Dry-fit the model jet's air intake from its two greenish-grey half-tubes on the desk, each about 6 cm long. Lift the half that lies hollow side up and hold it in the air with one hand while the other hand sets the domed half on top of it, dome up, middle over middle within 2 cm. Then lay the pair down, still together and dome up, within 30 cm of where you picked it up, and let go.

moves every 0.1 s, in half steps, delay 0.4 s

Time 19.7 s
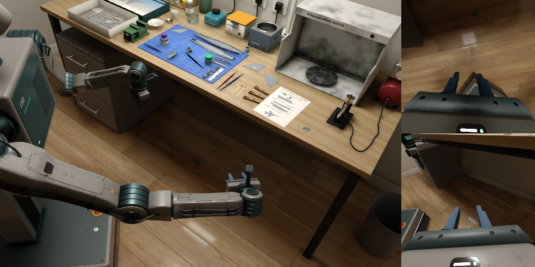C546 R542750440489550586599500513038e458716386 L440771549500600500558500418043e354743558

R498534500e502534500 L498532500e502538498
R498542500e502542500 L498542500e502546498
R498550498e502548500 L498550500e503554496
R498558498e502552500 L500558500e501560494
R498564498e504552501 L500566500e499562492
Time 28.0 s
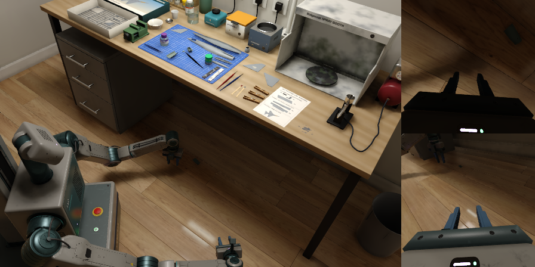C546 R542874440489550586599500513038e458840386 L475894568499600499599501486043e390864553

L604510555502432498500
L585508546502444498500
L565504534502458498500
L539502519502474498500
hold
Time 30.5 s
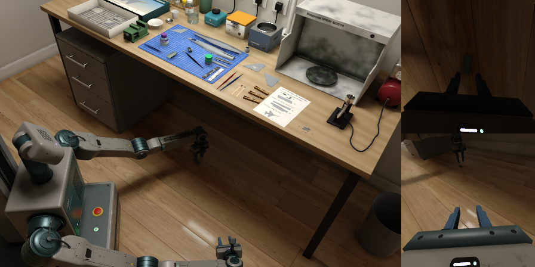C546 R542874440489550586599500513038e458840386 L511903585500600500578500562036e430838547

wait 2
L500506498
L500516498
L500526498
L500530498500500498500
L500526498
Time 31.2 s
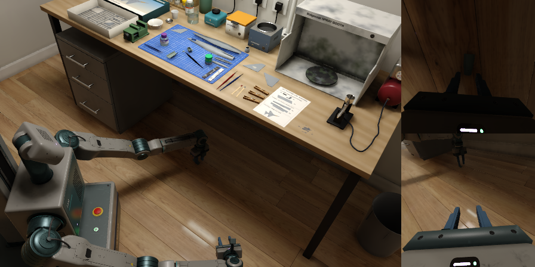C546 R542874440489550586599500513038e458840386 L512907584500600500578500562036e431838545

L498522498
hold
hold
hold
L498504500500500500497
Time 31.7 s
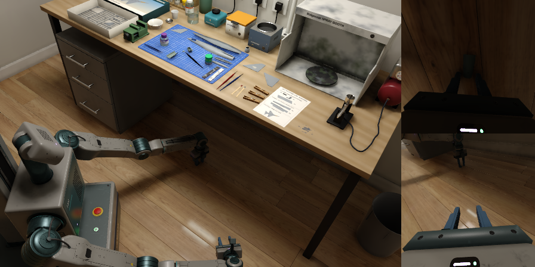C546 R542874440489550586599500513038e458840386 L512912583500600500578500562036e433836545

L498504500500500500496
hold
hold
hold
L498504500500500500497
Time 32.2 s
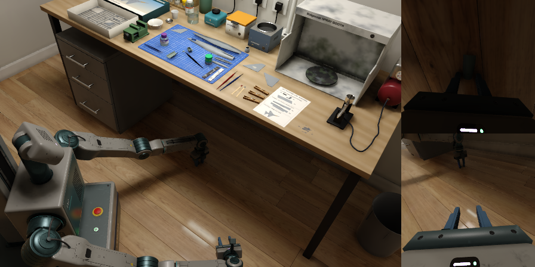C546 R542874440489550586599500513038e458840386 L512913583500600500578500562036e433836545

hold
L496504497500500500497
hold
L496504497500500500497
hold
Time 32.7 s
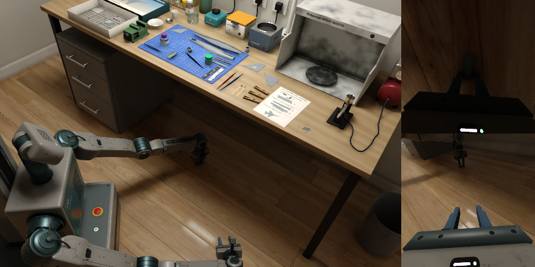C546 R542874440489550586599500513038e458840386 L512913583500600500578500563029e434835545

L498504500500500500497
hold
hold
L498502500
L498494500
L496484499
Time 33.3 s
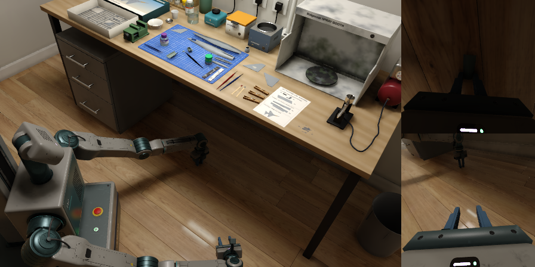C546 R542874440489550586599500513038e458840386 L512913583500600500578500563023e433836545

L498468500
L498454500
L498454500
L498460498
hold
hold
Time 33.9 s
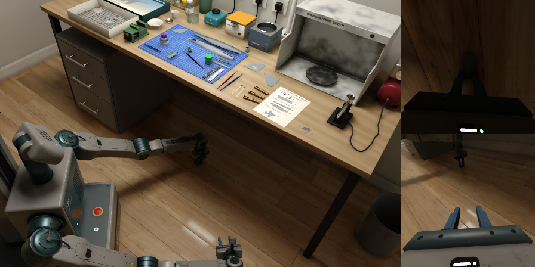C546 R542874440489550586599500513038e458840386 L512911583500600500578500562023e432837545

hold
hold
L491492496500506500500
L479490492500514500500
L458484482500528500500
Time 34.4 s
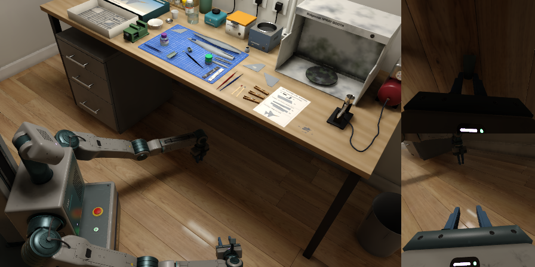C546 R542874440489550586599500513038e458840386 L512905583500600500578500563023e430839545

L438478472500540500500
L414472460500554500500
L397468453498564500500
L388468447498572500500
L384470446500574500500
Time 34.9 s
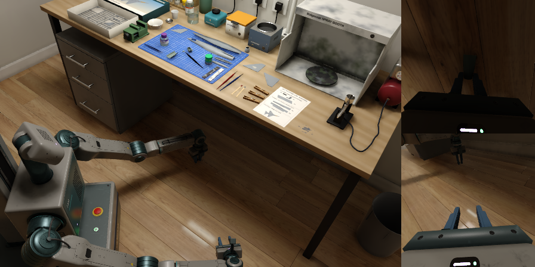C546 R542874440489550586599500513038e458840386 L508904582500600500583500555023e427843546

L382472446500574502500
L382476444500574502500
L384478446500576502500
L384482444498576502500
L384486446498576502500
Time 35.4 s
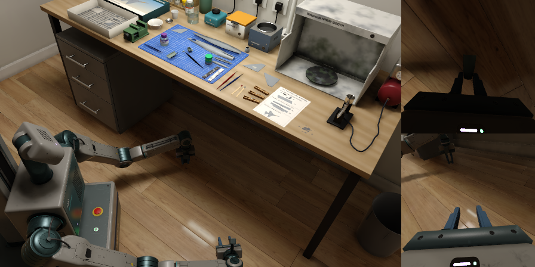C546 R542874440489550586599500513038e458840386 L489898572501600500599499514023e405860548

L382490446498574502500
L384492446500574500500
L386494447500574500500
L393496450500570500500
L404500456500562502500
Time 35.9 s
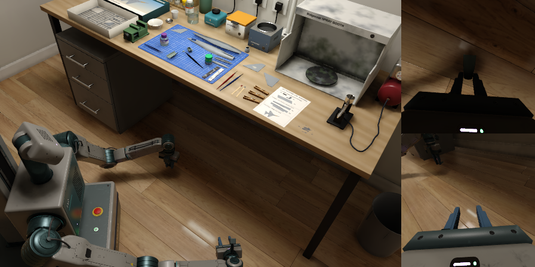C546 R542874440489550586599500513038e458840386 L466895561500600500593500464023e382867552

L427500466500548502500
L449500477500532502500
L472498487498518502500
hold
hold
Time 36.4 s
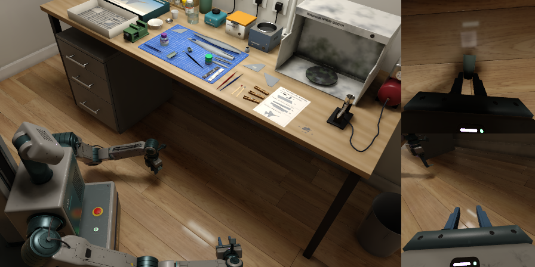C546 R542874440489550586599500513038e458840386 L445894551500600500567500425023e361868556

hold
hold
L500496500
R498492500 L500492500
R498484500e500486500 L500484500e498488498
R500476500e502474500 L500474500e498478498
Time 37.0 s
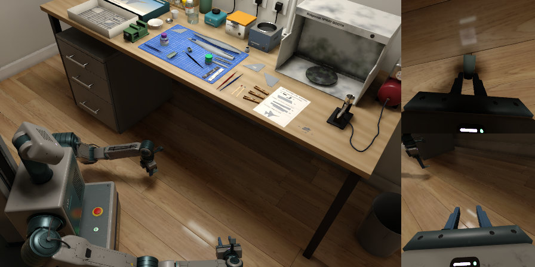C546 R542874440489550586599500513038e458840386 L440895549500600499558500418023e355867558

R500466498e502462500 L500466500e499468496
R500458498e502456500 L498460500e499462496
R498450500e500450500 L498450500e498454498
R498440500e500444500 L500442500e500446498
R498434500e500440500 L500434500e502442500
R500428500e500440500 L500426500e504440503
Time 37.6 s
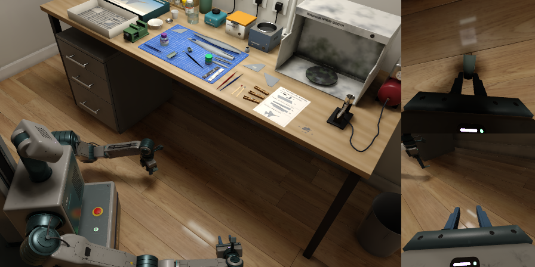C546 R542871440489550586599500513038e458837386 L440891549500600499558500418023e355864558

R500428500e502440500 L500428500e504440503
R500432500e502440500 L500430500e502442502
R498436500e502442500 L500438500e500444500
R498440500e500442500 L500440500e500444498
R498440500e500440500 L500440500e500444498
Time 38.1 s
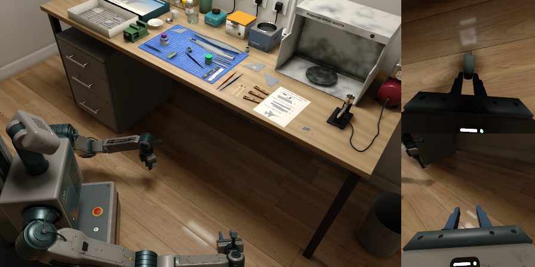C546 R542859440489550586599500513038e458826386 L440879549499600499558500419023e355853558

R500440500e502440500 L500438500e500444498
R500440500e502440500 L500440500e500446498
R500442500e502442500 L500444500e499446496
R498442500e502442500 L498442500e499446496
R498442500e502440500 L498442500e499446496
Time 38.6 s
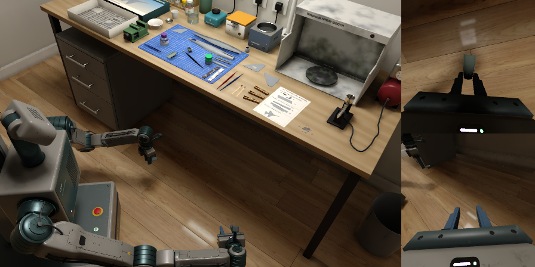C546 R542847440489550586599500513038e458815386 L440867549499600499558500418023e355842559

R498438500e502440500 L498438500e500444498
R498440500e502440500 L500440500e500444498
R498440498e502440500 L500440500e501444496
R498440498e502440500 L500438500e501444496
R500440498e502438500 L500440500e501444496
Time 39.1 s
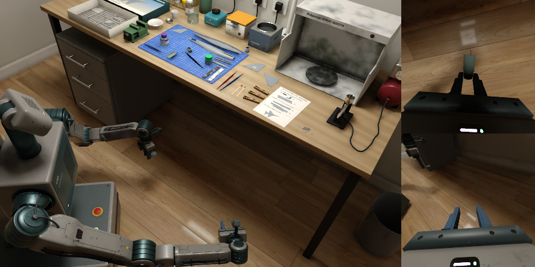C546 R542835440489550586599500513038e458804386 L440856549499600499558500418023e355830559

R500440500e502438500 L500440500e501444496
R500438500e502438500 L500438500e500444498
R498438500e502440500 L498440500e501444496
R498436500e502440500 L498438500e500444498
R498440500e502440500 L498440500e501444496
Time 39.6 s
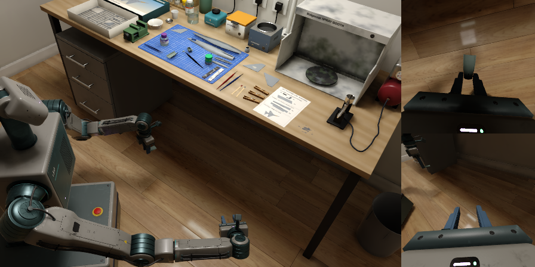C546 R542824440489550586599500513038e458792386 L440844549499600499558500418023e355819559

R498438500e502440500 L500438500e500444498
R498442500e502440500 L500440500e501444496
R498440500e502438500 L500440500e501444496
R498436500e502438500 L500436500e500442498
R500436500e502436500 L498436498e500442498
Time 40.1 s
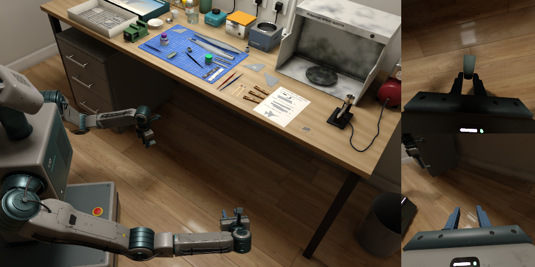C546 R542812440489550586599500513038e458781386 L440833549499600499558500418023e355807559

R500436500e502438500 L498436498e500444498
R498440498e502440500 L498440500e501446496
R498440498e502440500 L500440500e501446496
R498440498e502440500 L500440500e501444496
R498438500e502438500 L500438500e501444496
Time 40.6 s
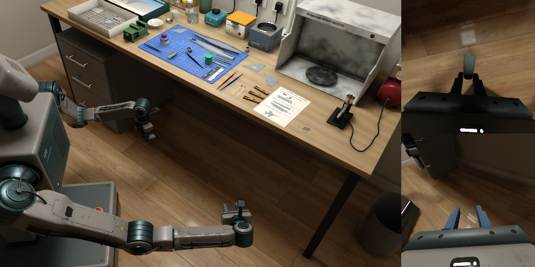C546 R542801440489550586599500513038e458769386 L440821549500600499558500418023e355795559

R498440500e502438500 L500440500e501444496
R498440500e502438500 L498440500e501444496
R498440500e502438500 L498440500e501444496
R498442500e504438501 L498442500e499444496
R498446500e504436501 L500446500e499446492
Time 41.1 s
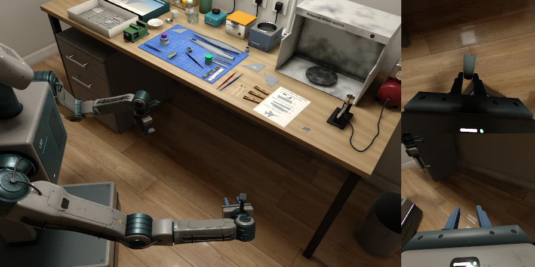C546 R542789440489550586599500513038e458758386 L440809549499600499558500418023e355784559

R498456500e504442501 L500456500e497454491
R500464498e504454501 L498464498e499464492
R500474498e504468501 L498474498e499476494
R500482498 L498482500
R498488500
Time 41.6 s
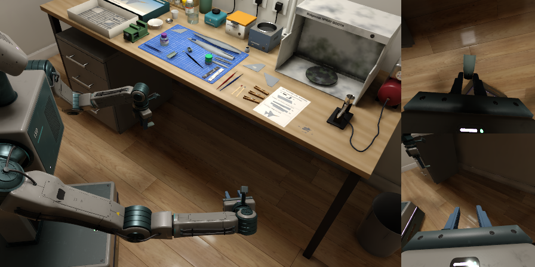C546 R542778440489550586599500513038e458746386 L440798549500600499558500418023e355772558

hold
R498494500
hold
hold
hold
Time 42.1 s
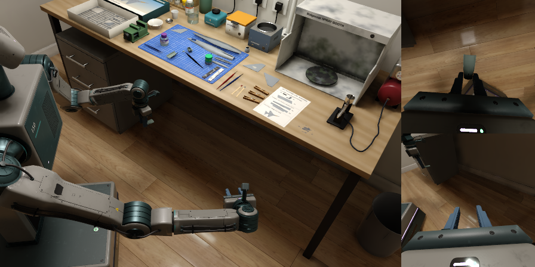C546 R542775440489550586599500513038e458740386 L440795549499600499558500418023e354767558

R498492500 L500492498
R498486500e502486500 L500486498e503492496
R498478498e502476500 L500478498e501482496
R498470498e502464500 L498468500e501472496
R498460498e502458500 L498460500e501464496
R498452500e502450500 L498452500e501458496
R498444500e502444500 L498444500e503450496
R498436500e502440500 L498436500e502444498
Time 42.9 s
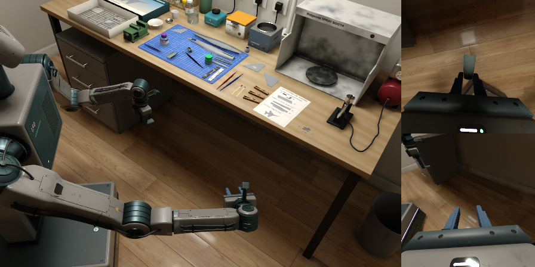C546 R542773440489550586599500513038e458739386 L440793549500600499558500418023e355766558

R498430500e502438500 L498430500e504440501
R498428500e502438500 L500428500e504440501
R498430500e502438500 L500430500e504440501
R498432498e502438500 L500432500e504442499
R498436498e502438500 L498436498e502444498
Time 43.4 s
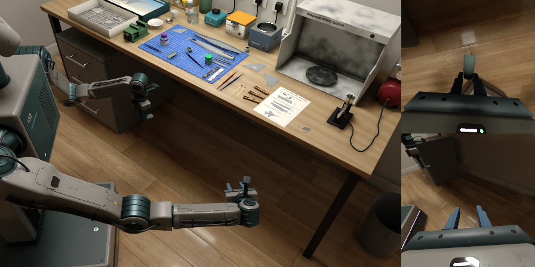C546 R542764440489550586599500513038e458730386 L440784549499600499558500418023e354757558

R498438498e502438500 L498438498e503444496
R498438500e502438500 L498438498e503444496
R498440500e502438500 L498442500e501444496
R498440500e502438500 L500440500e503444496
R498442500e502438500 L500442500e501446496
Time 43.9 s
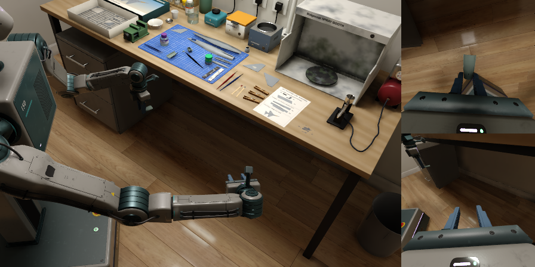C546 R542751440489550586599500513038e458718386 L440771549499600499558500418023e355745559

R498440498e502438500 L500438500e503444496
R498440498e502438500 L498440500e501444496
R498436498e502438500 L498438500e502444498
R498438500e502440500 L498440498e503446496
R498440500e502440500 L498440498e503446496
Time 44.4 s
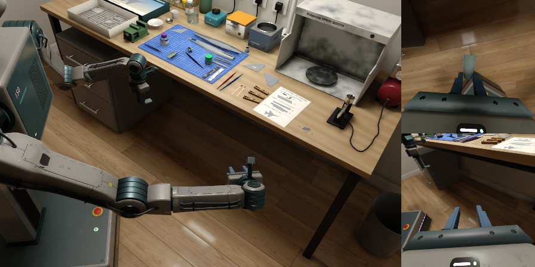C546 R542739440489550586599500513038e458707386 L440760549499600499558500418023e355733559

R498442500e502440500 L498442498e503446496
R498442500e502440500 L498442500e501446496
R496442497e502440500 L498442500e501446496
R496440497e502438500 L498440500e503444496
R496440497e504436501 L498440500e503444496
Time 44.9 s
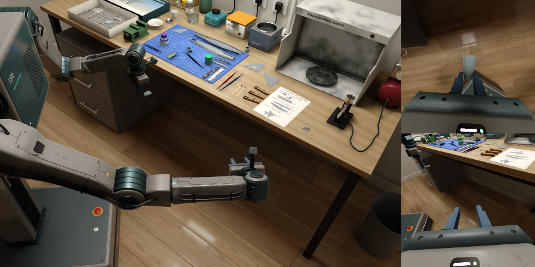C546 R542728440489550586599500513038e458696386 L440748549499600499558500418023e355722559

R498438498e504436501 L498438500e503444496
R498440500e504436501 L498440500e503446496
R498438500e504438501 L498438498e503446496
R498440500e504438501 L500440498e503446494
R498440500e504438501 L500440498e503446496
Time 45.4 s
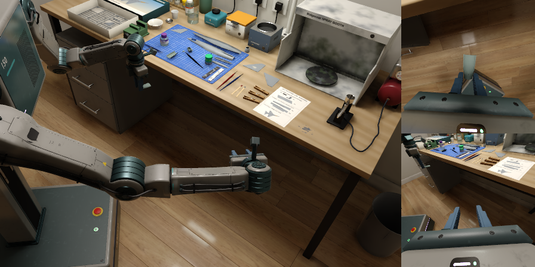C546 R542717440489550586599500513038e457684386 L440737549499600499558500418023e355710559

R498440498e504438501 L498440500e503446496
R498440498e504440501 L498440500e502446498
R498440498e504440501 L498440500e502446498
R496442497e502440500 L498442500e503448496
R496440499e502440500 L498440500e503446496
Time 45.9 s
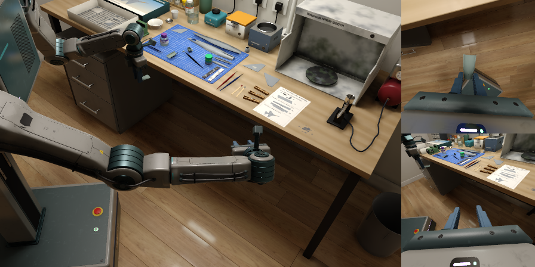C546 R542705440489550586599500513038e458673386 L440726549500600499558500418023e355699559

R496440499e502438500 L498440498e503446494
R498438500e504436501 L498440498e503444494
R498440500e504436501 L498440498e503446494
R498440498e504436501 L498440500e503446496
R498440498e504438501 L498440500e503446496
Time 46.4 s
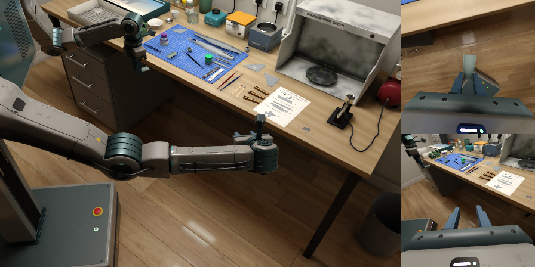C546 R542694440489550586599500513038e457662386 L440714549499600499558500418023e355688559

R496444497e504438501 L498444500e501446496
R496448497e504436501 L498450498e499448492
R496458497e504442501 L498458498e500454490
R498466498e504452501 L498466498e502466490
R498476500e504468501 L498474500e501478494
